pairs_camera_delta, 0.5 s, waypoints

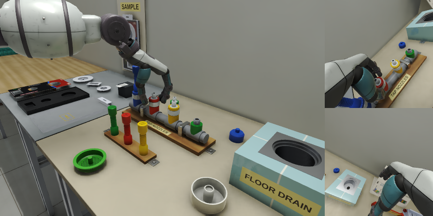R 310 -76 215, -1 90 43, 77 -27 57, 119, tips 21 -14 152, 30 130 154, 6 130 155. L -29 -33 721, -2 91 42, -90 17 -41, 43, tips 22 -26 153, 34 -89 155, 9 -89 154. Base. Camera 379, 0 -90 -43

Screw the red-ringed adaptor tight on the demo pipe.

R: position x=+0 y=+0 z=+0 rotation rx=+0.1 ry=+0.0 rz=-0.1 | L: position x=+0 y=-1 z=-1 rotation rx=+1.2 ry=-38.4 rz=-18.9 thumb thumb_x=+0 thumb_y=+0 thumb_z=+0 index index_x=+0 index_y=+0 index_z=+0 middle middle_x=+0 middle_y=-1 middle_z=+0 | base forward=+0 left=+0 turn_left=+0.0
